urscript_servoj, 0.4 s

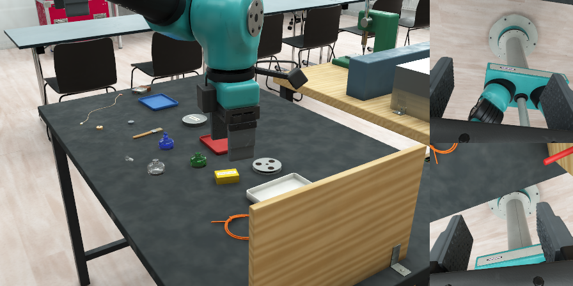R joints -25 35 88 -20 67 43, 634 -86 1093, 0 0 -100, -15 -99 0, 70. L joints -25 8 96 -18 85 28, 482 222 1272, 0 0 -100, 0 -100 0, 94. Camera 324 -645 1391, 41 81 -43, 89 -46 -3
servoj([-0.4310, 0.6056, 1.5436, -0.3459, 1.1679, 0.7503]) # right
rq_move(65) # right
servoj([-0.4402, 0.1359, 1.6812, -0.3161, 1.4825, 0.4935]) # left
rq_move(0) # left

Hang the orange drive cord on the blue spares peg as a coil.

servoj([-0.4679, 0.7620, 1.5090, -0.3523, 1.0613, 0.9090]) # right
rq_move(76) # right
servoj([-0.4396, 0.1359, 1.6810, -0.3153, 1.4822, 0.4927]) # left
